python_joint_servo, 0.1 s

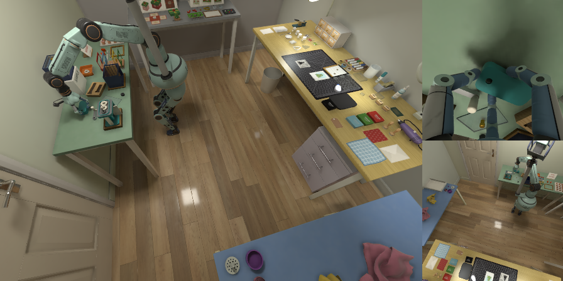R joints -37 49 65 -7 58 125, 492 382 852, 1 0 -100, 8 -100 0, 54, tips 0 -33 145, 33 17 146, -32 17 146. Torso joints 237. Base. Camera -240 1318 1760, -10 -50 -86, -98 18 1
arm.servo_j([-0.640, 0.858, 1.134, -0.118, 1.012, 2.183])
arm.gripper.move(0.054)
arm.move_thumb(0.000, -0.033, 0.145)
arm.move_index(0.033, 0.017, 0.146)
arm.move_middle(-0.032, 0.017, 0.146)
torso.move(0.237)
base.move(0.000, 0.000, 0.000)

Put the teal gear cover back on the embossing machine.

arm.servo_j([-0.641, 0.844, 1.131, -0.117, 1.028, 2.182])
arm.gripper.move(0.039)
arm.move_thumb(0.000, -0.024, 0.143)
arm.move_index(0.016, 0.009, 0.140)
arm.move_middle(-0.015, 0.009, 0.141)
